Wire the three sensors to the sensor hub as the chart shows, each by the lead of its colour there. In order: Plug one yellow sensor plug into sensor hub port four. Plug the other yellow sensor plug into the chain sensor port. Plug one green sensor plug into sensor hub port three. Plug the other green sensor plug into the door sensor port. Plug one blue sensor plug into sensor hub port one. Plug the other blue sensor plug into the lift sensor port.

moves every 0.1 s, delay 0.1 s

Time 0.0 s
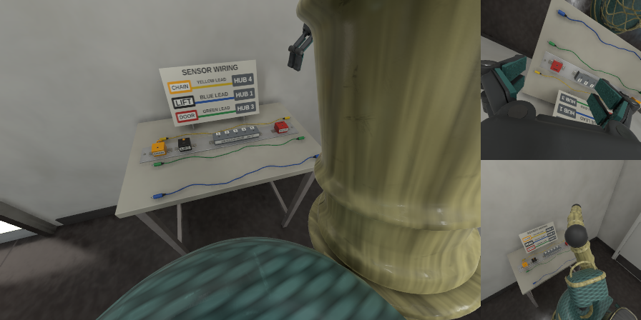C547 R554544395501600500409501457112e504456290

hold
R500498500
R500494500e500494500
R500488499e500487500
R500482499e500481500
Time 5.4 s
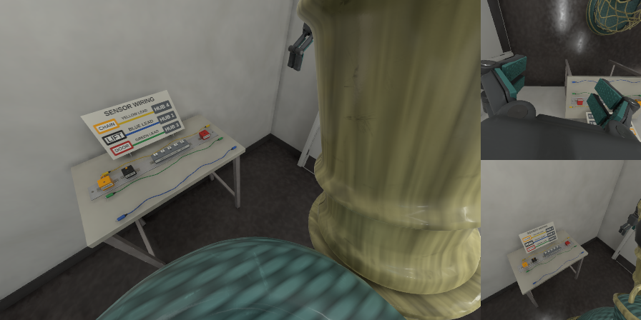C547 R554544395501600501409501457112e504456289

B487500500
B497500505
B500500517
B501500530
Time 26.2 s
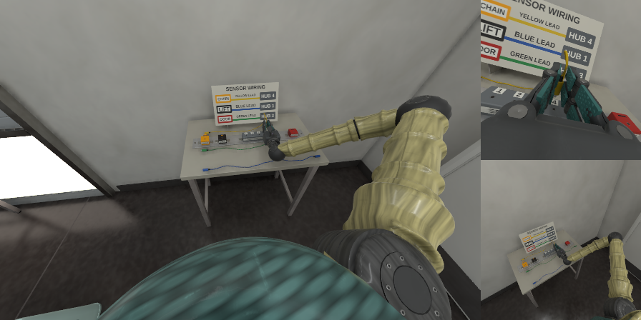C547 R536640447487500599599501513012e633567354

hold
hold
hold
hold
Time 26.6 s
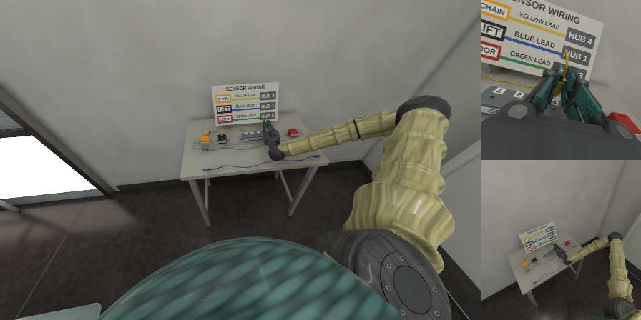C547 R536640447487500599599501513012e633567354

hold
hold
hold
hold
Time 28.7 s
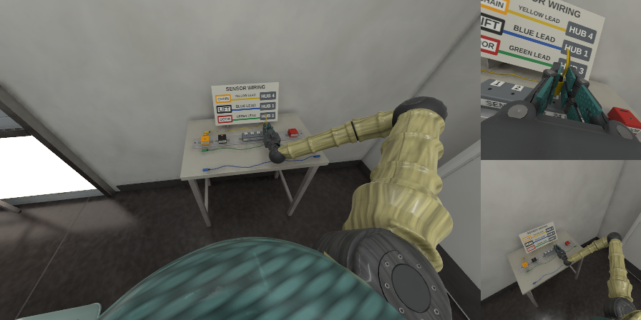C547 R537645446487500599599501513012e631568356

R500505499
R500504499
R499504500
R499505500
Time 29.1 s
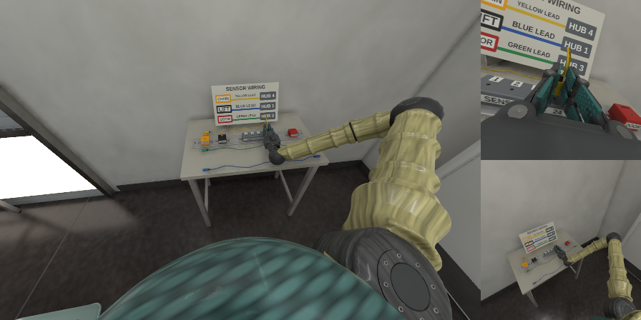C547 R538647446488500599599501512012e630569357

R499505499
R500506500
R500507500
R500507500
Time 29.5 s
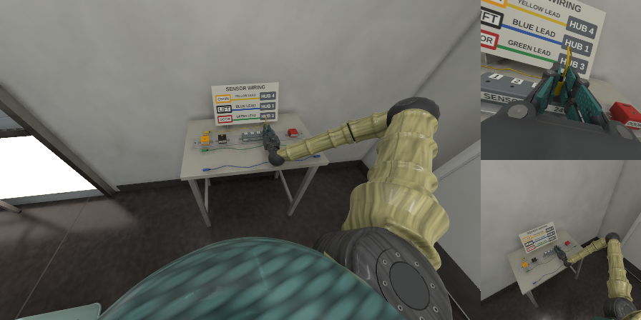C547 R537649446488500599599501512012e629570358

R500509500
R500510500
R500510500
R500508500
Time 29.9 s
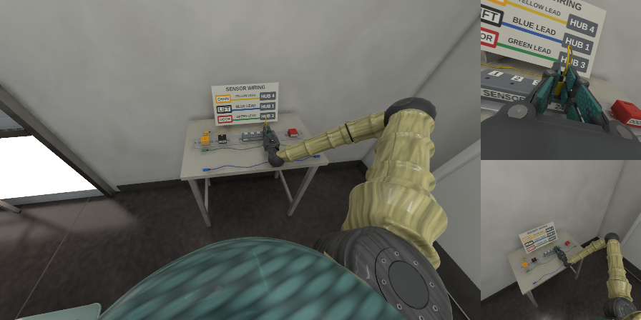C547 R537650446488499599599500512012e628570359

hold
hold
R500504500
R499500499
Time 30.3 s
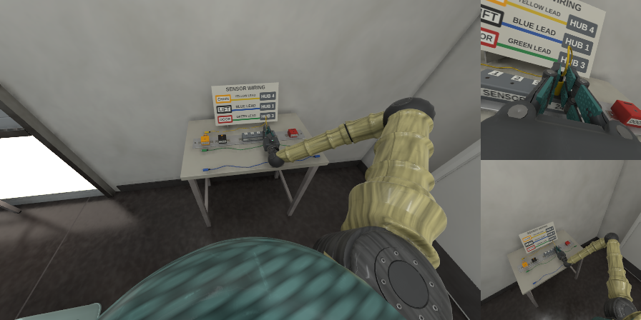C547 R537650447488499599599500512012e628570359

R499498499
hold
R499497499
hold
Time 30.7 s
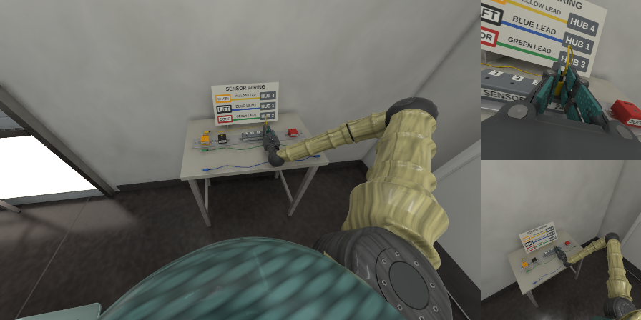C547 R537650446488501599599500512012e629570358

R500497498
hold
R499499499
hold
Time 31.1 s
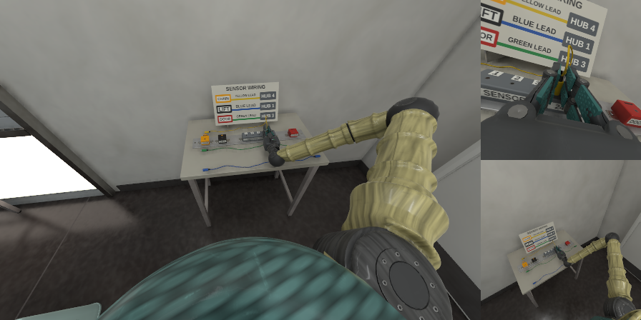C547 R537650446488501599599500512012e629570358

hold
hold
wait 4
R499499499500500500515
hold
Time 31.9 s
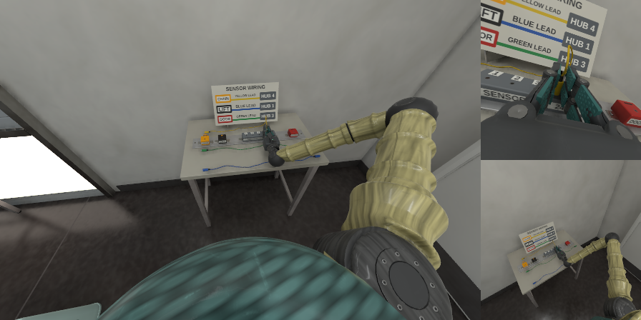C547 R537650446488501599599500512012e629570358

hold
hold
R500500500
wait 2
R500499499
R500498496
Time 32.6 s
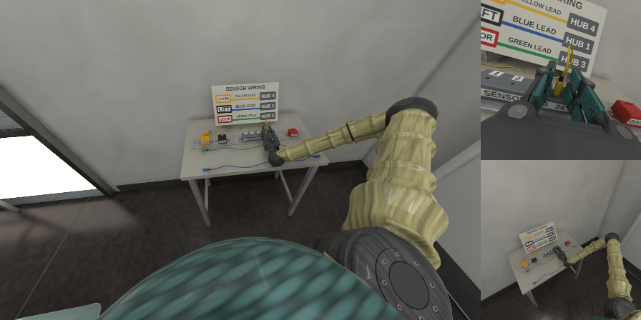C547 R537650446488501599599501512027e629570358

R500496492
R501493486
R501490481
R502484479496501503500
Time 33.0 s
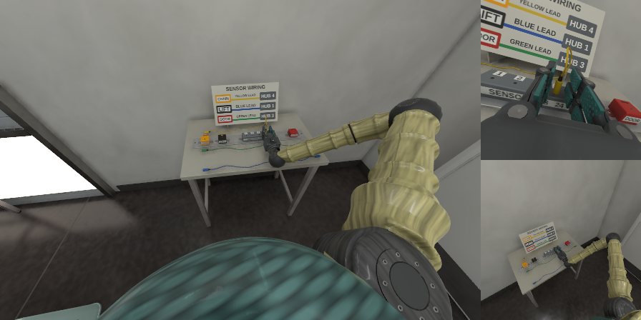C547 R538648442488501599599501512027e633569355

R500478482492503507500
R489479492489504509500
R477485502486505509527
R469491508485506509500
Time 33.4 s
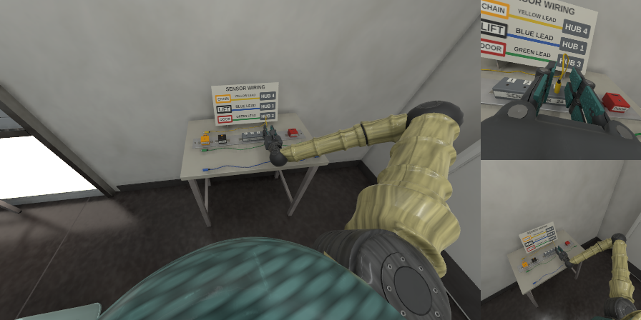C547 R535640437492513599599512506028e636566352

R467496508485506509500
R467498507485506509500
R467500507485507508500
R466501507485507508500
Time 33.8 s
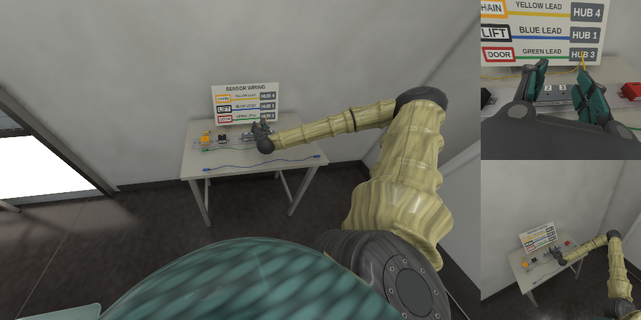C547 R521639440498534594596526493054e623559362

R466501507486507507500
R466500507486508507500
R467501508485509507500
R467502507485510507500
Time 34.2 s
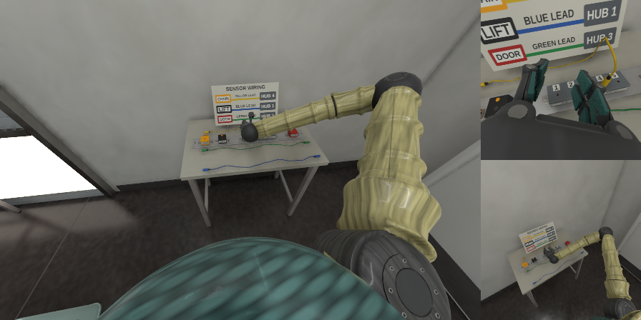C547 R507639443504554584591533475054e608554371

R467502507486510506500
R467502507487510506500
R467501507487511506500
R468501506487511506500
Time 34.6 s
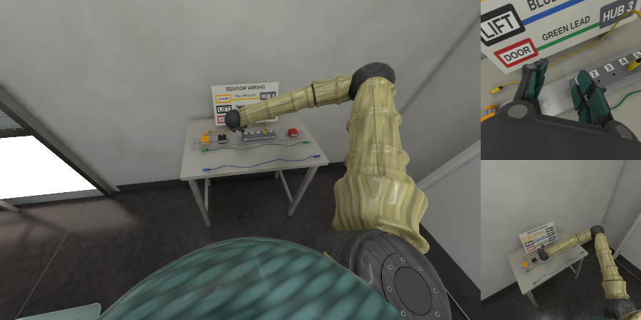C547 R492641447510570570582534454054e591551378

R467501507487511507500
R467502507487511507500
R466502507488512506500
R467502508488512506500
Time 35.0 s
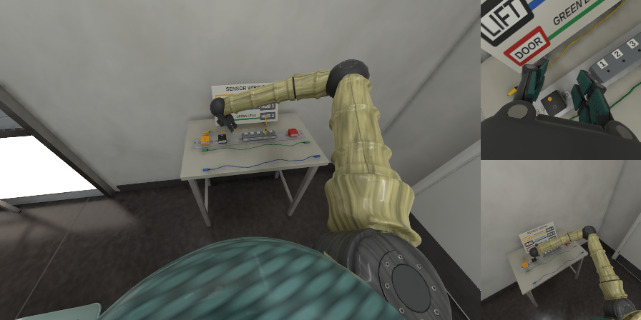C547 R478641450514584553569530434054e575552383

R467503508489512506500
R469505509489513506500
R469506510489513506500
R469508512490513507500
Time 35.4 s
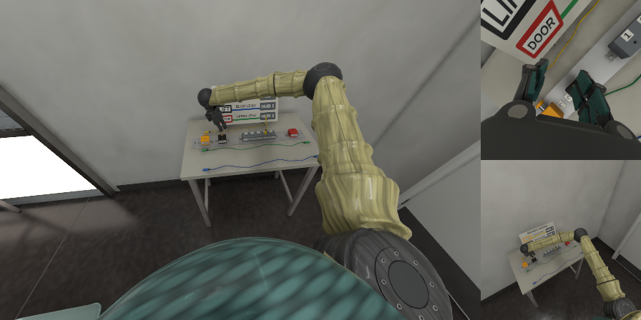C547 R464644454514593534551522417054e559557386

R471510512491513507500
R473513514490513507500
R476515516490513507500
R482517515491513507500
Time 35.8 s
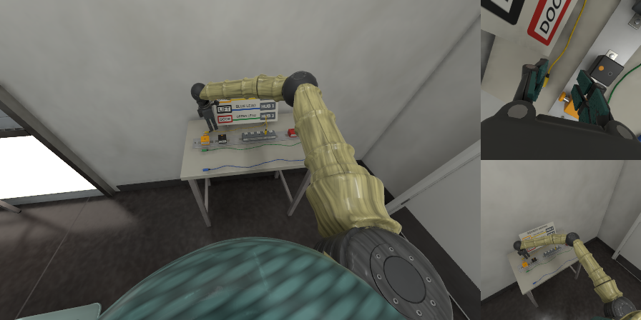C547 R451648460510598516531512406054e543566388

R488517514492513507500
R493512510492512506500
R496507506494510505500
R497503502497506503500
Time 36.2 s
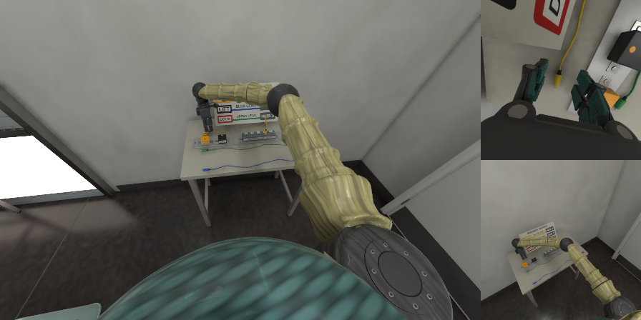C547 R446655465502600501512501401054e536574388

hold
hold
hold
hold
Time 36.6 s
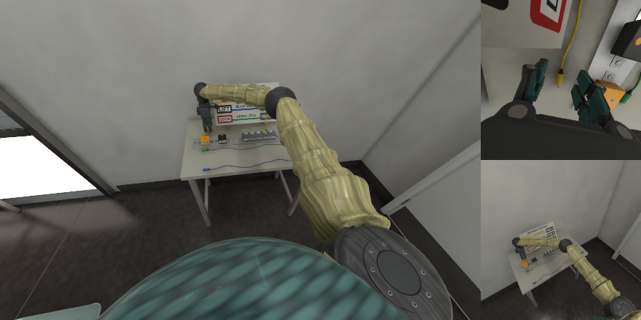C547 R446655465500600500509500400054e535574388

hold
hold
R501506499500500501482
R501513498500499501500
R501516499500499500500
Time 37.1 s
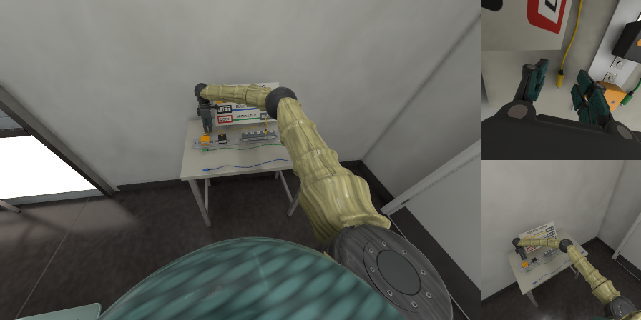C547 R446658465500600500509500400038e536576388

R500515499
R500511499
R500507499
hold
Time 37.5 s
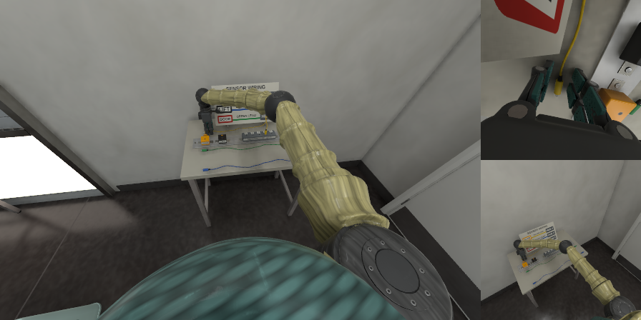C547 R446663465500600500510500400036e535578388

hold
hold
R500500500500500500464
hold
hold
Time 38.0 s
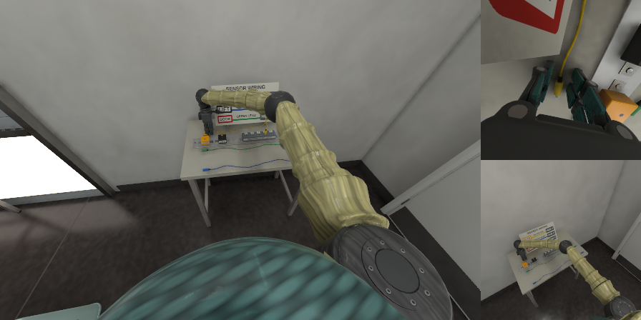C547 R446664465500600500510500400015e535578388

hold
hold
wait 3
R499497500
R499494500501499500500
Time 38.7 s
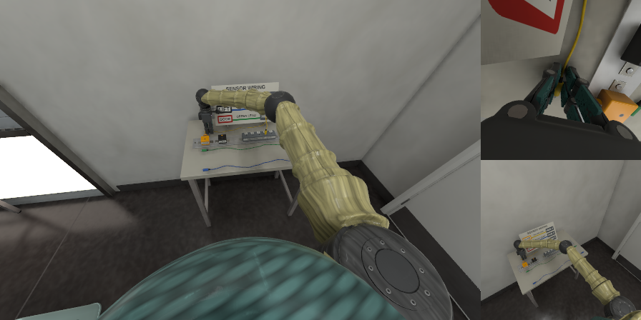C547 R446663465500600500510500400012e535578388

R499490500503495498500
R500486501506491495500
R499483501508489494500e502488500
R498481500509487493500e502486500
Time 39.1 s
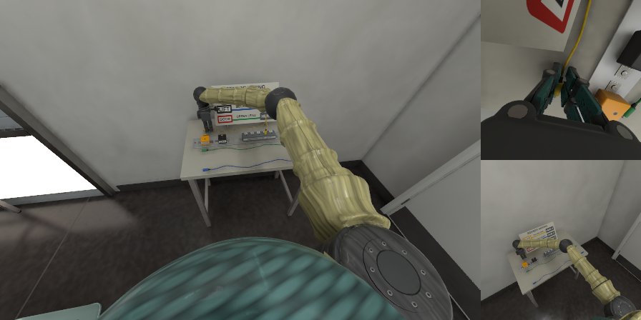C547 R446658466505600508521507403012e536574388

R498482499510487493500e504482499
R498481499511487493500
R498483498510487493500
R498482498510487493500
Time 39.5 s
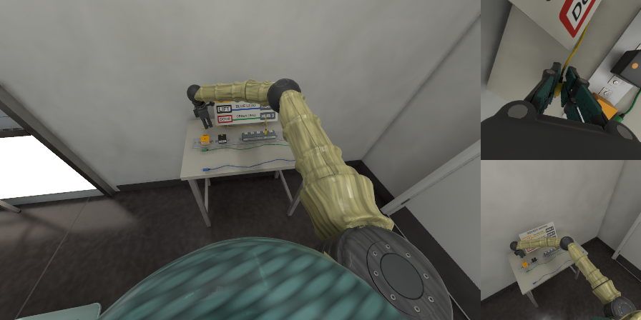C547 R445650465512596525542518411012e538565388

R498483497511487493500
R498482496511487494500
R499482495511487494500
R499483494511487494500
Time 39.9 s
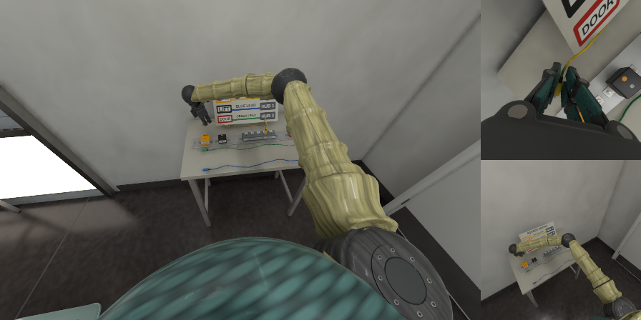C547 R445642464514589543561527425012e541557387

R498484492511488494500
R498485490512488494500
R498486489512488494500
R499488488512488494500
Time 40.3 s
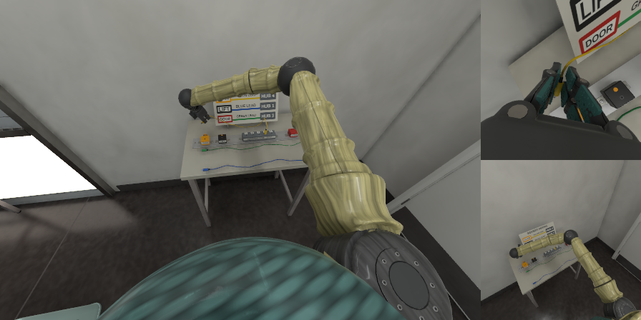C547 R444636460512578561576533443012e544549386

R500490486513489494500
R500491485513490494500
R500494484513490493500
R500495483514490493500
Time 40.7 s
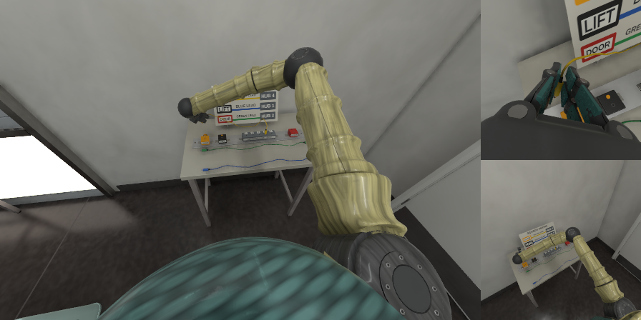C547 R444632454507564577587534463012e547543384

R500497482514490493500
R501498483514491493500
R500500483514492493500
R500503482515493492500
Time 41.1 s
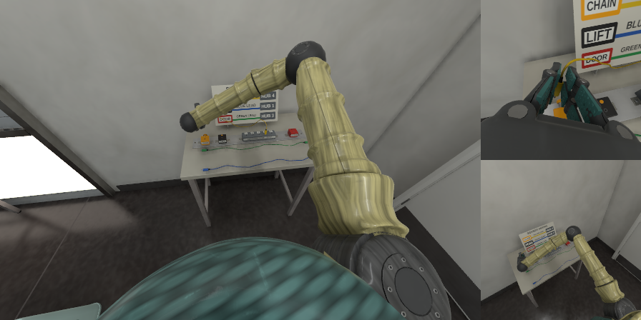C547 R445631446501546589594530484012e546540384

R499505482515493492500
R499507483515493492500
R499510486514494491500
R499512487515494491500
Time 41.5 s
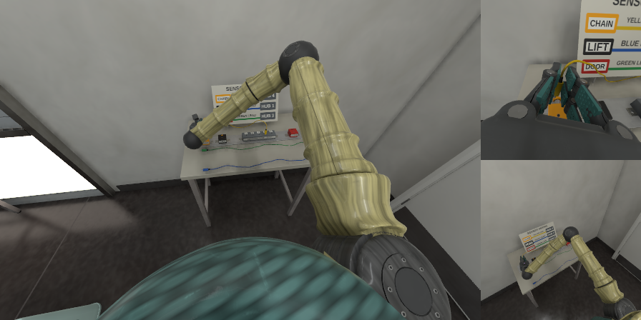C547 R444634439495525597598520500012e539541384

R498513489515495491500
R497513491514495491500
R497512493511496492500
R498510494509497493500
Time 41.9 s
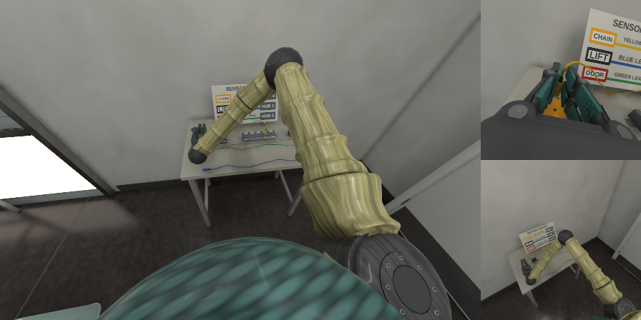C547 R444640435490506599599506510012e529545384

R499506496506498495500
R499503498504499497500
hold
R500501500
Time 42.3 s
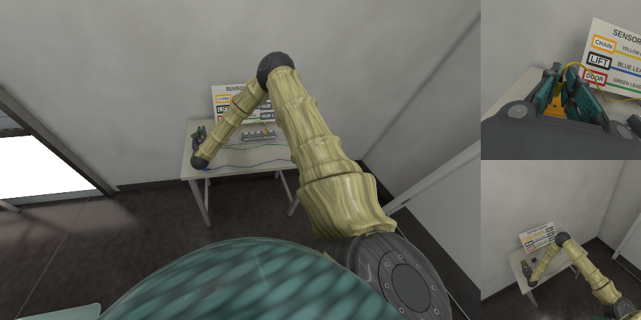C547 R443642434488500599599500512012e525547384

hold
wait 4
R500500499
R501502499
R502504500
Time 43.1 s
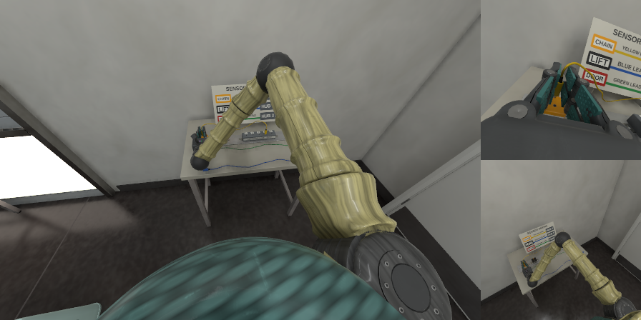C547 R443642434488500599599500512012e526548384

R502504500
R502504500
R502504499
R502505499
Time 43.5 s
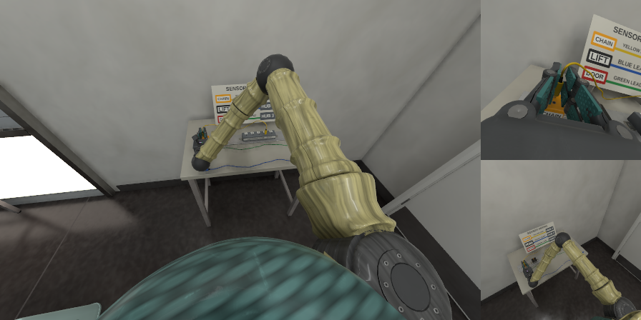C547 R444644434488500599599500512012e526549384

R501505500
R500504500
R500504500
R500505500
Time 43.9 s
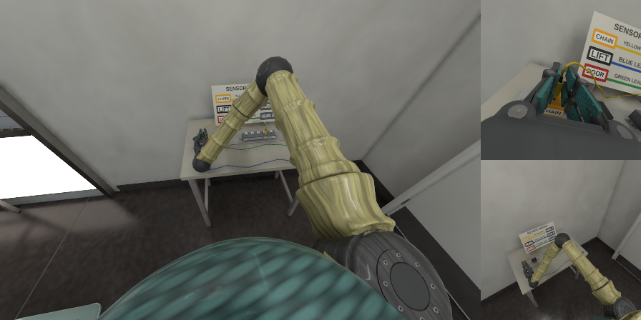C547 R445646434488500599599500512012e525551384

R500506500
R500505499
R500506499
R500507499e496502500
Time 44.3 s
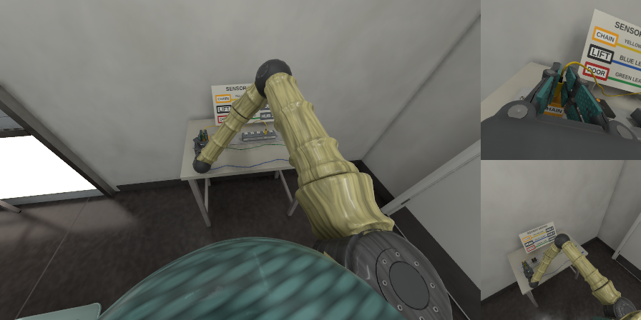C547 R445648434488499599599500512012e525553385

R500508499
R500509499
R500510499
R500508499
